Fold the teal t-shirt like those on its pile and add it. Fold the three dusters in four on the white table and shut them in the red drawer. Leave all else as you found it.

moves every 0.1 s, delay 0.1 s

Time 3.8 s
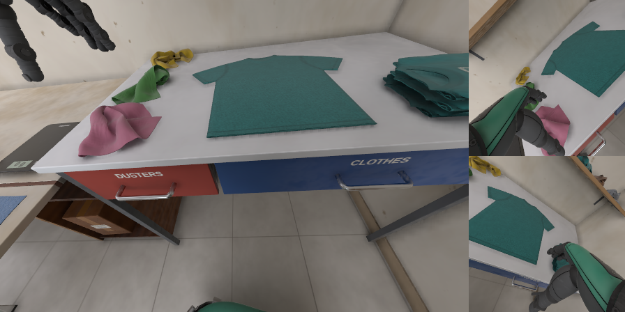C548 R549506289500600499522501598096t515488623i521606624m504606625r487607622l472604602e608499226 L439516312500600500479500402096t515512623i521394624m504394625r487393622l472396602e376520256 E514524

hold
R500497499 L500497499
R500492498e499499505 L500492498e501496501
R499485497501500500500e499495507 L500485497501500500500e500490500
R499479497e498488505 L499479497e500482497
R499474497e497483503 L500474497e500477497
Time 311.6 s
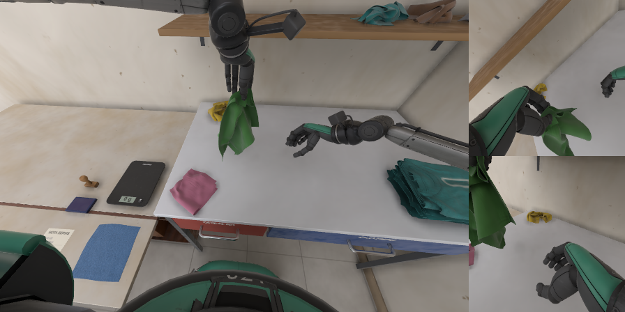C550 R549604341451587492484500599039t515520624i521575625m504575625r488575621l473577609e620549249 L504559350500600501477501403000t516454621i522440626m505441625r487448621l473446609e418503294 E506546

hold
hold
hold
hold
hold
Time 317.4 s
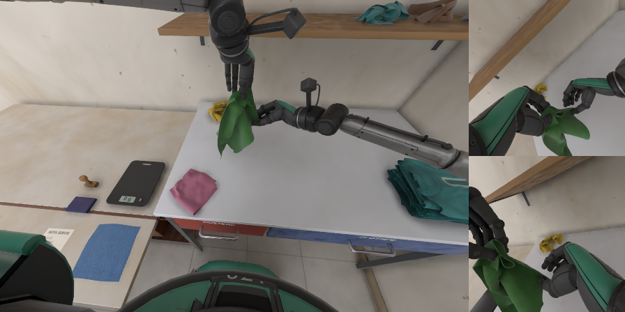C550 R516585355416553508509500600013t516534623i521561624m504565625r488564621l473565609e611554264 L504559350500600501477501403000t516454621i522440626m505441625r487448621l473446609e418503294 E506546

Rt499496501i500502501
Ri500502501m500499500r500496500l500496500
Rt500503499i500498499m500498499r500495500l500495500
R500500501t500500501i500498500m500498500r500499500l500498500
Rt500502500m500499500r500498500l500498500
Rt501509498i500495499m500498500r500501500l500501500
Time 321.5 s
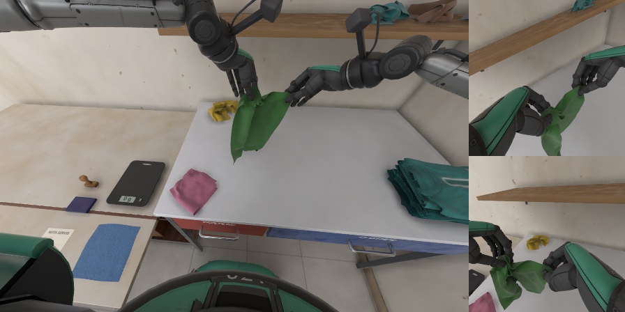C550 R537562349437578503503499600000t516547621i522556625m504554623r488552622l472554609e618539256 L510559349532594493477500403000t516454621i522440626m505441625r487448621l473446609e410511294 E506546

R514472493499499489500m500495498 L517502497498500491500
R512475494499499489500 L514502497498500491500
R508482496500499488500t503521489 L510502498498500491500
R505487498500499489500e496488506 L506501498498500492500
R502493499500499493500e497490504 L502501499t501487494i498515495m500507497r500498500l500498500
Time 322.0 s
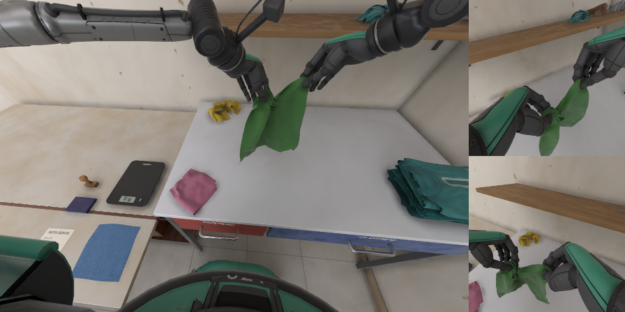C550 R543550346454589501501499600000t516548621i522556626m504554623r488552622l473554609e618533257 L518560347546588489477501403000t516454621i522440626m505441625r487448621l473446609e411514296 E506546

Ri497483493r500499500 L500501500499499498500t500501500i498507498m499503499r500495500l500495500
Rl500499500 Lt499511503i499501499m499500500r500493500l500494500
R502499500500500500500 L500501500500500500500t499512503l500494500
Lt499511503
Lt500506501i500498500m500498500r500498500l500497500
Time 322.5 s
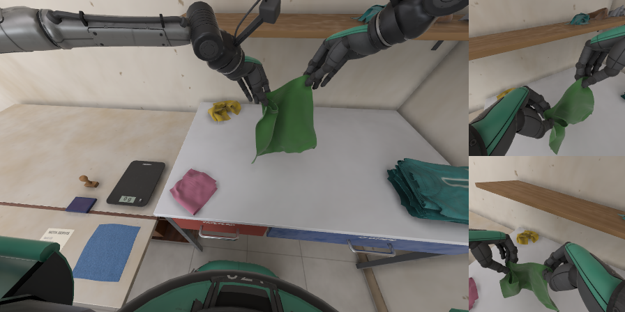C550 R544549346458591501501500600000t515548621i519557626m503554623r488551622l472553609e617531258 L518560347549586489477500403008t515464624i521442625m504441625r487441621l473439609e410515296 E506546

Lt500505500i500494500m500494500r500495500l500495500
L499499500t500500499i500498500m500498499r500498500l500498500
L498499500t500505500i500494501m500494500r500494500l500494500
R499499499500500499500 L497499500t500502500i500498500m500498500r500498500l500498500
R500497499500500495500 L492500500499500498500t500507500i500493500m500493500r500493500l500493500
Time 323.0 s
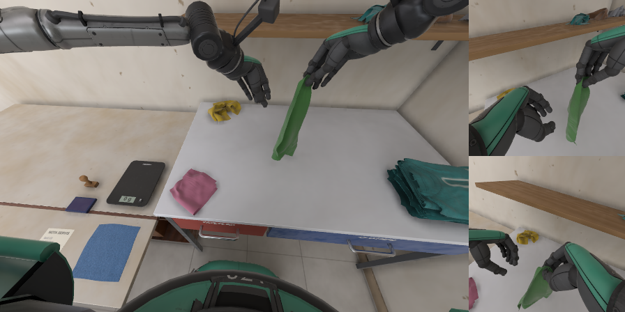C550 R544549346458591500501500600000t515548621i519557626m503554623r488551622l473553609e617531257 L518560347549586489477500403020t515470625i521436626m504436625r487435621l473433609e410515296 E506546

R501494499500500491500 L486501500499500495500t500501500i500499500m500499500r500499500l500499500
R502490500500500488500 L477502500499500493500t500505500i500495500m500495500r500495500l500495500
R501488500500500487500 L471502500499500493500t500502500i500498500m500498500r500498500l500498500
R501489499500500487500 L470502500498500493500t500504500i500496500m500496500r500496500l500496500e473510483
R501492499500500488500 L473504500498500493500t500503500
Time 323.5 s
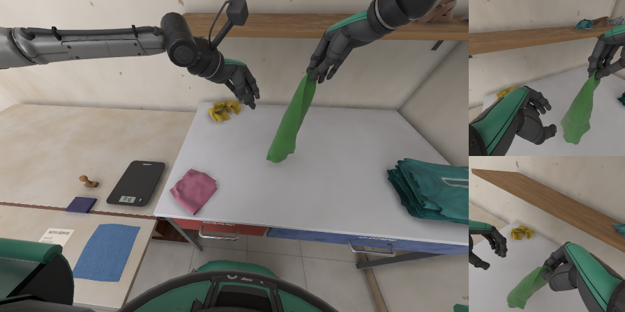C550 R546546346474596500500500600000t515548621i519557626m503554623r488551622l473553609e615527261 L508561347557582487477501403030t515476625i521431625m504430625r487430621l472428609e401520292 E506546

R502495499500500492500 L479506500498499493500
L483511499498499493500
R501500500 L485516499498499492500
L486522499498499491500
L487529499498499491500
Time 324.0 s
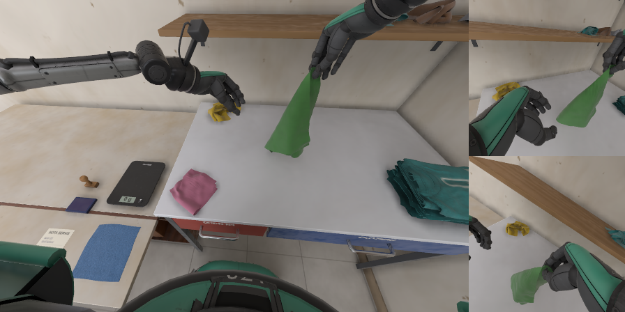C550 R546544346483599500500500600000t515548621i519557626m503554623r488551622l473553609e613525263 L499566347567573486479500402035t515478625i521429625m504428625r487428621l472426609e391526285 E506546

L487534499498498492500
L489539498498498492500
L491542498498498492500e496516496
L493546498498499491500
L494545499499499492500
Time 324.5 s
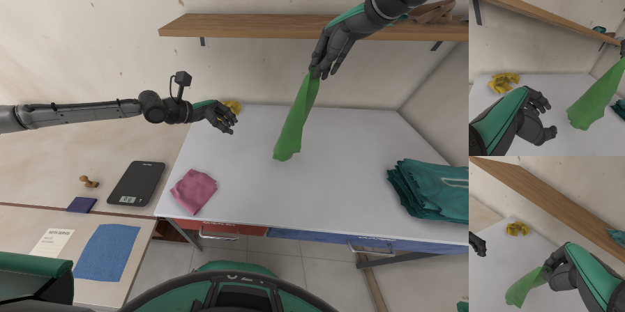C550 R546544346483599500500500600000t515548621i519557626m503554623r488551622l473553609e613525263 L494584346577562485481500402035t515478625i521429625m504428625r487428621l472426609e387535281 E506546

L497531499499499495500
hold
L500500500
hold
hold
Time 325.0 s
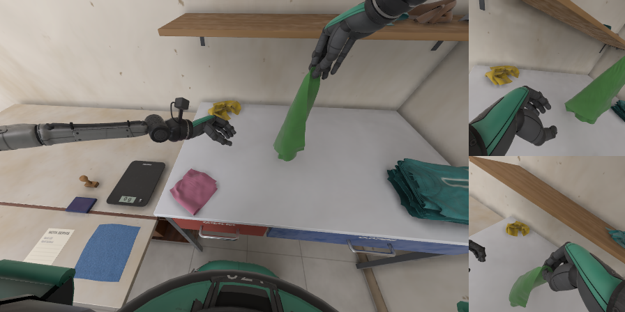C550 R546544346483599500500500600000t515548621i519557626m503554623r488551622l473553609e613525263 L493594346581557485482500402035t515478625i521429625m504428625r487428621l472426609e387540281 E506546

hold
hold
hold
hold
hold
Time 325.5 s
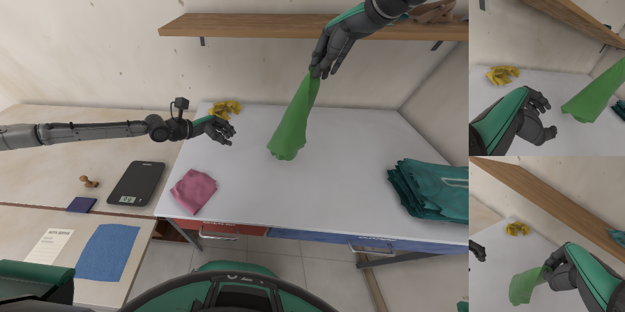C550 R546544346483599500500500600000t515548621i519557626m503554623r488551622l473553609e613525263 L493594346581557485482500402035t515478625i521429625m504428625r487428621l472426609e387540281 E506546

hold
hold
hold
hold
hold
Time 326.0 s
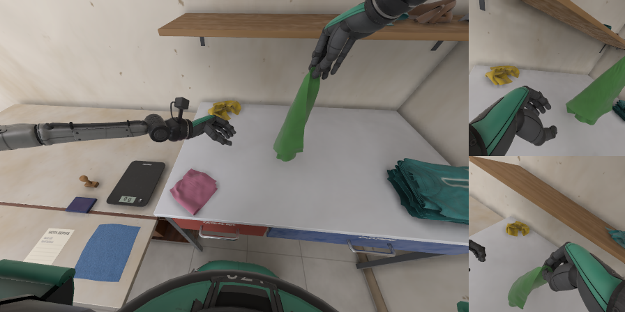C550 R546544346483599500500500600000t515548621i519557626m503554623r488551622l473553609e613525263 L493594346581557485482500402035t515478625i521429625m504428625r487428621l472426609e387540281 E506546

hold
hold
hold
hold
hold
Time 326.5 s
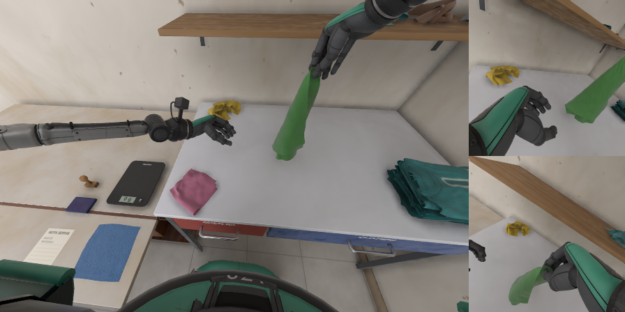C550 R546544346483599500500500600000t515548621i519557626m503554623r488551622l473553609e613525263 L493594346581557485482500402035t515478625i521429625m504428625r487428621l472426609e387540281 E506546

hold
hold
hold
hold
hold
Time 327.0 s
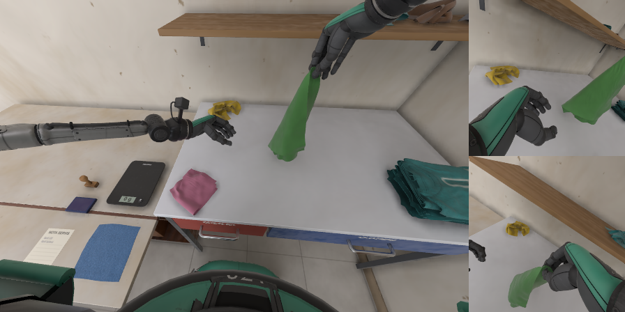C550 R546544346483598500500500600000t515548621i519557626m503554623r488551622l473553609e613525263 L493594346581557485482500402035t515478625i521429625m504428625r487428621l472426609e387540281 E506546

hold
hold
hold
hold
hold
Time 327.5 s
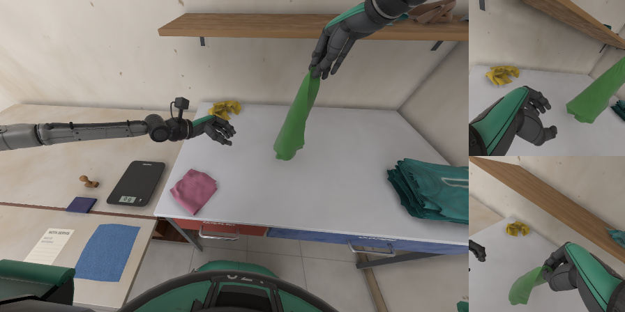C550 R546544346483599500500500600000t515548621i519557626m503554623r488551622l473553609e613525263 L493594346581557485482500402035t515478625i521429625m504428625r487428621l472426609e387540281 E506546

hold
hold
hold
hold
hold
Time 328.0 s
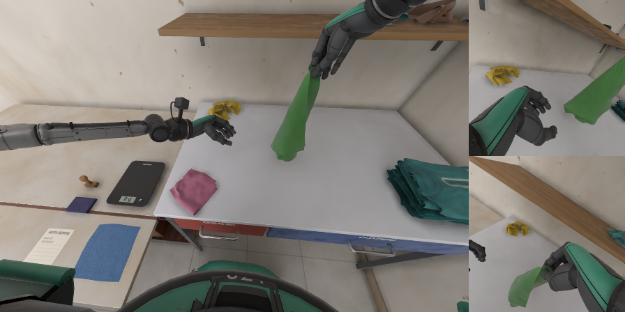C550 R546544346483599500500500600000t515548621i519557626m503554623r488551622l473553609e613525263 L493594346581557485482500402035t515478625i521429625m504428625r487428621l472426609e387540281 E506546

hold
hold
hold
hold
hold
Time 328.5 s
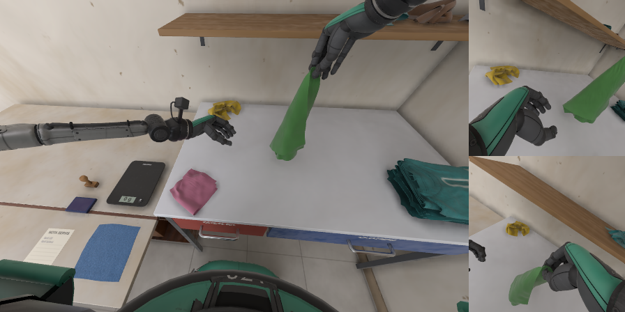C550 R546544346483599500500500600000t515548621i519557626m503554623r488551622l473553609e613525263 L493594346581557485482500402035t515478625i521429625m504428625r487428621l472426609e387540281 E506546

hold
hold
hold
hold
hold
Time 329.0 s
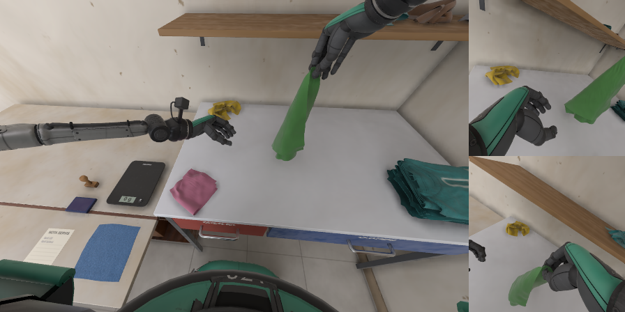C550 R546544346483599500500500600000t515548621i519557626m503554623r488551622l473553609e613525263 L493594346581557485482500402035t515478625i521429625m504428625r487428621l472426609e387540281 E506546

hold
hold
hold
hold
hold
hold
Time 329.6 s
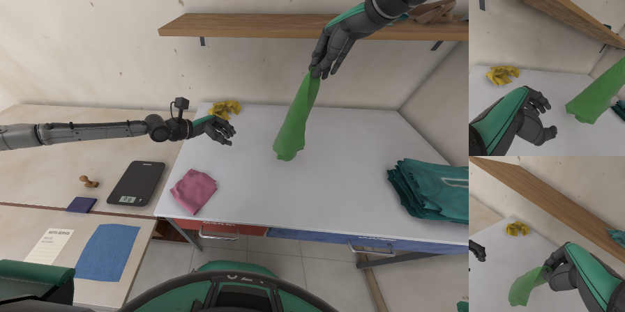C550 R546544346483599500500500600000t515548621i519557626m503554623r488551622l473553609e613525263 L493594346581557485482500402035t515478625i521429625m504428625r487428621l472426609e387540281 E506546

hold
hold
hold
hold
hold
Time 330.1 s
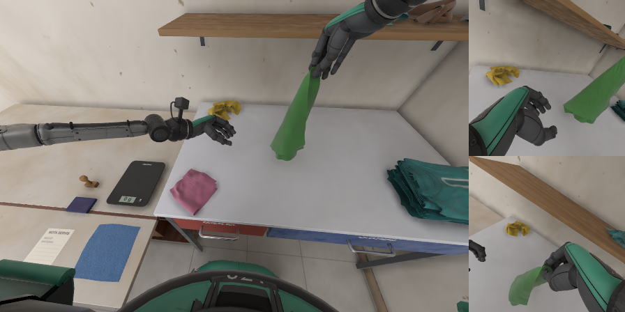C550 R546544346483599500500500600000t515548621i519557626m503554623r488551622l473553609e613525263 L493594346581557485482500402035t515478625i521429625m504428625r487428621l472426609e387540281 E506546

hold
hold
R499500498499507500500 L499500496500498500500e498503497
R499500497498514499500 L498499494500496500500e495506493
R498499496498518498500 L498499492500495499500
R498498496498518498500 L498498493500495499500
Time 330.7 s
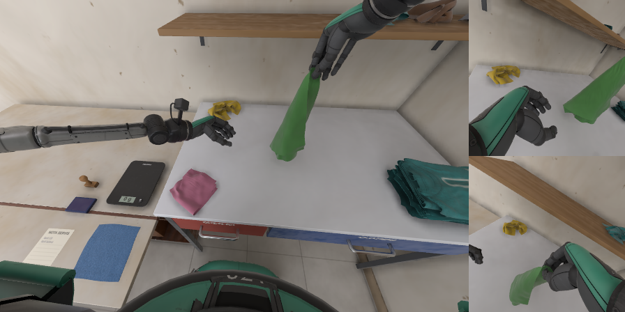C550 R546545345483599500509501600000t515548621i519557626m503554623r488551622l473553609e612524264 L493594345581558487484500401035t515478625i521429625m504428625r487428621l472426609e386541279 E506546

R498499496498518498500 L498500493500495500500
R498500496498517499500 L498499494500495500500
R498500496498517499500 L498499494500495500500
R499500496497518499500 L497498494500496500500
R499499496497518498500 L498499493500496500500
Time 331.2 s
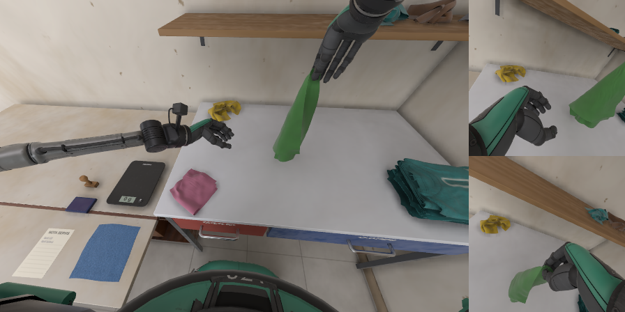C550 R546544343486599502539504592000t515548621i519558626m503554623r488551622l473553609e608520268 L492594342582557494493500400035t515478625i521429625m504428625r487428621l472426609e383548274 E506546

R498499496497517498500e489489508 L498499493500495500500t500499500i500501500m500501500l500501500
R498500496497517498500 L498499493500495499500
R498500496498518498500 L498499493500495499500
R499500496498518498500i501481492e487490508 L498500493500496500500
R499499496498517499500e486483505 L498499493500496500500r500501500
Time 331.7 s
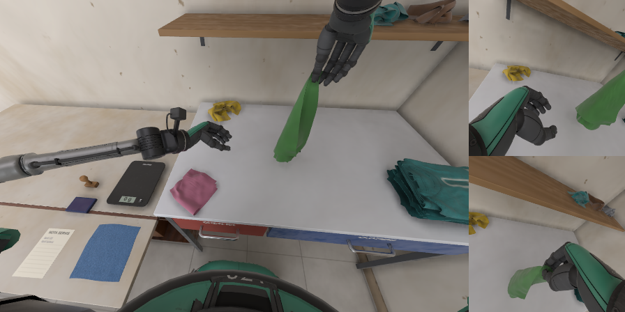C550 R545545341489599501565506576000t515548621i519558626m504553623r488551622l473553609e602516273 L490593339582557501501500400033t515477625i521430625m504429625r487428621l472427609e381551270 E506546

R499499496497517499500e487482503 L498499493500495500500
R498499496497517499500e484481504 L498498493500495500500
R498500496497518498500e484483504 L498499493500496500500
R498500496498518498500e483482503 L498499493500496500500
R499500497498518498500e483482502 L498499493500495500500
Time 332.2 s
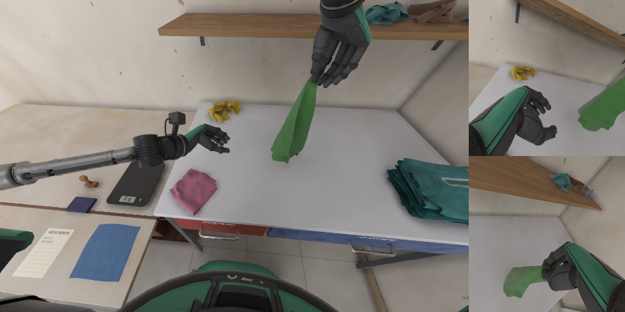C550 R544544339492600500585507552000t516548621i522558626m504553623r488551622l473553609e595508275 L489593336582557508509500400033t515477625i521430625m504429625r487429621l472427609e380552267 E506546

R499500497498517499500e483482501 L498500493500495500500
R499499496497517499500e483484501 L498499493500495500500
R498499496497517499500e482486502 L498499493499496500500t500499500m500501500l500501500
R498499496497518499500e482487502 L498499493500496500500
R499500496498518498500e482487501 L498499494500495500500
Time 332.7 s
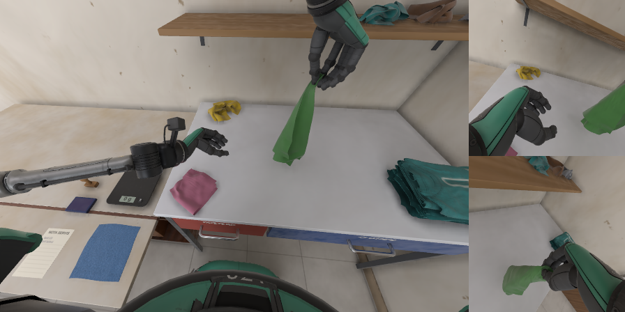C550 R544544337494600498597506524000t516548621i522558626m504553623r488551622l473553609e586499276 L488592333581557514517500401033t515477625i521430625m504430625r487429621l472427609e379553265 E506546

R499500496498517498500e483489501 L499499493500495500500
R499500497498517499500e482490501 L498499493500495500500i500501500r500501500
R499499497497518499500e481489500 L498499493500496500500
R499500496497518499500e479488499 L498500493500495500500
R499499496497517498500e479488498 L498498494500495500500
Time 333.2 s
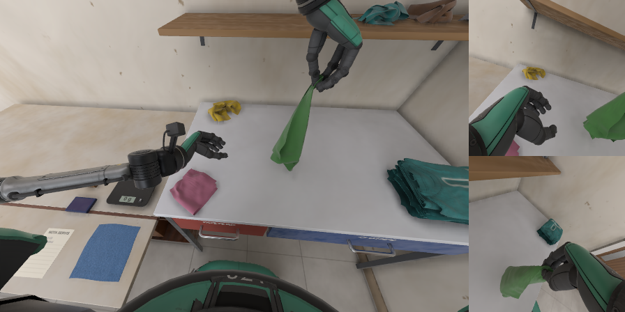C550 R543544336496600495600504493000t516548621i522558626m504553623r488551622l473553609e577494277 L487592329579557521525500403031t515476625i521430625m504430625r487430621l472428609e378554264 E506546

R499500496498517499500e479489498 L498499493500495500500t500499500
R499499496498517499500e478489498 L498499494500496500500
R499500497498516499500e479492499 L499500494500496500500
R499499498498511499500
L500500498
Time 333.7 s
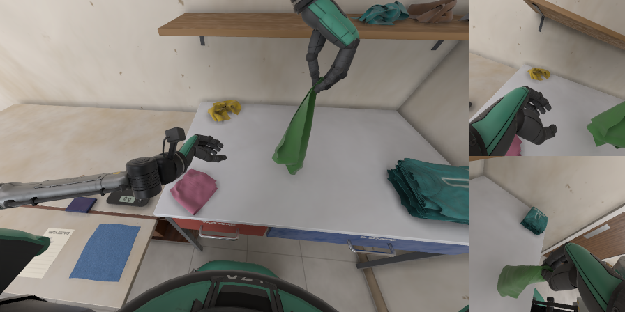C550 R543544334496600493593501464000t516548621i522558626m504553623r488551622l473553609e567488276 L486592327578557527533500406030t515476625i521431625m504430625r487430621l472428609e378554263 E506546

hold
hold
hold
hold
hold
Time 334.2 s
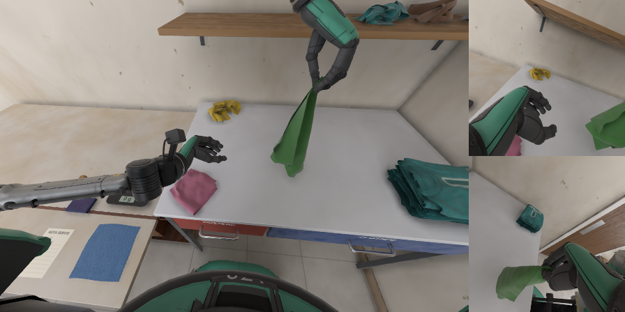C550 R543544333496600492592500460000t516548621i522558626m504553623r488551622l473553609e565488276 L486592326577557528534500406030t515476625i521431625m504430625r487430621l472428609e378555263 E506546

hold
hold
hold
hold
hold
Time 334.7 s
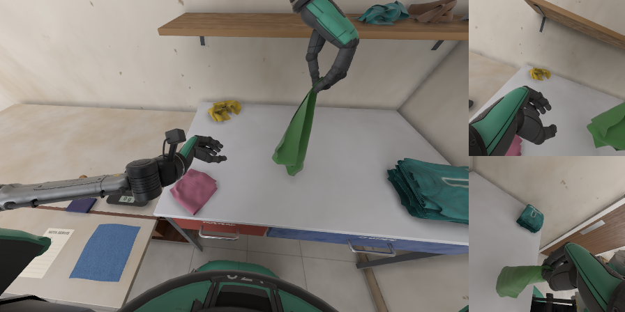C550 R543544333496600492592500460000t516548621i522558626m504553623r488551622l473553609e565488276 L486592326577557528533500406030t515476625i521431625m504430625r487430621l472428609e378555263 E506546

hold
hold
hold
hold
hold
